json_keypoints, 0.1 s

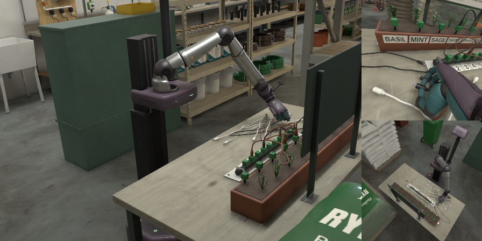R 545 425 36, 24 35 -91, 82 -57 0, 0, tips 18 36 105, 18 58 107, 7 45 63, -10 42 56, -22 42 51. Base. Camera 1399 -1358 845, -63 68 -38, 75 66 -6
{"arm": {"points": [515.9, 383.1, 144.6, 536.7, 430.7, 36.0, 553.1, 419.3, 35.9], "thumb": [17.7, 36.5, 105.1], "index": [18.4, 57.6, 107.4], "middle": [6.6, 45.1, 62.9], "ring": [-10.2, 42.3, 56.1], "little": [-21.7, 41.6, 50.9]}, "base": [0.0, 0.0, 0.000]}

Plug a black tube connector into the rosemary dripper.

{"arm": {"points": [516.2, 383.3, 166.1, 536.8, 430.8, 57.5, 553.3, 419.5, 57.4], "thumb": [20.4, 51.9, 95.3], "index": [22.3, 41.4, 96.8], "middle": [6.6, 45.2, 62.8], "ring": [-10.3, 42.5, 56.0], "little": [-21.2, 41.5, 50.8]}, "base": [0.0, -0.1, 0.000]}
